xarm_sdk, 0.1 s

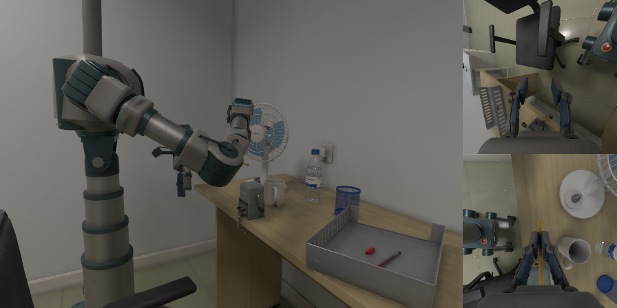R 473 48 185, 8 49 -87, 98 12 16, 6. L 255 -91 119, -5 -66 -75, -28 73 -62, 44. Base. Camera 161 -965 383, 27 95 -17, 96 -27 1
right.set_servo_cartesian([472.6, 48.1, 185.4, 169.7, -28.1, 102.1])
right.set_gripper_position(51)
left.set_servo_cartesian([254.7, -91.1, 119.0, -140.3, -13.1, -169.4])
left.set_gripper_position(386)
base.move(0.0, 0.0, 0.0)

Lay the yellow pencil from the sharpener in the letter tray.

right.set_servo_cartesian([495.6, -2.0, 181.8, 170.7, -29.2, 94.6])
right.set_gripper_position(0)
left.set_servo_cartesian([254.8, -91.7, 119.0, -140.4, -13.1, -169.4])
base.move(-0.1, -0.3, 0.0)
